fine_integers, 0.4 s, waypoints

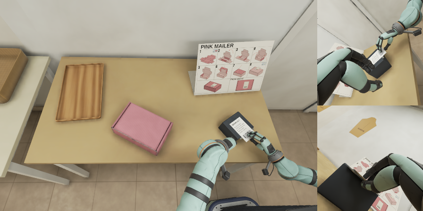R 490 78 79, 75 38 -53, 47 24 85, 3, tips 13 31 104, 18 47 105, 4 46 106. L 419 274 192, 8 -15 -98, -49 85 -18, 30, tips 13 -18 104, 17 -60 105, 4 -61 105. Base. Camera 252 592 897, 49 -9 -87, -12 -99 4
48967,7753,7907,12408,20324,11193,328,1286,3056,10450,1756,4666,10548,370,4623,10554,41893,27405,19245,-7997,29835,-2652,2974,1295,-1809,10438,1748,-6007,10539,350,-6078,10524,0,0,0

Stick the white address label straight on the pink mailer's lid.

48963,7749,7907,12409,20325,11191,20,1269,3579,10308,1773,4141,10421,363,4266,10426,41868,27396,19256,-7993,29825,-2654,3016,1309,-1781,10440,1745,-6028,10542,353,-6098,10530,-10,-11,5
